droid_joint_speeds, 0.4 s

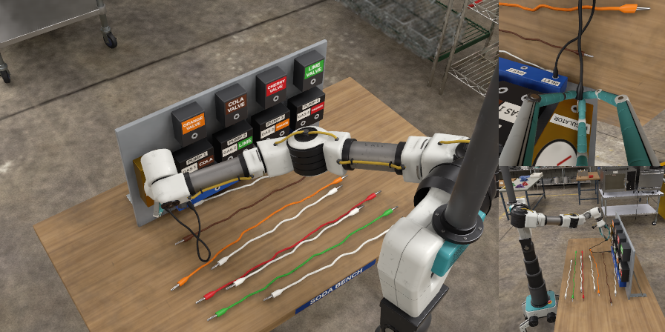R joints 73 -11 -91 46 53 -80 1, 739 104 154, 34 -18 -92, 48 88 0, 9, tips 0 -18 199, 8 2 198, -5 3 197. Torso joints 469. Base. Camera -214 737 1492, 47 -50 -73, -73 -68 -1

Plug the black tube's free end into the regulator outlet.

[0.01, 0.03, 0.00, 0.07, -0.03, -0.02, 0.03, 0.90, 0.000, 0.000, 0.000, 0.000, 0.000, 0.000, -0.005, -0.001, 0.002, 0.000, 0.000, 0.000, 0.000]
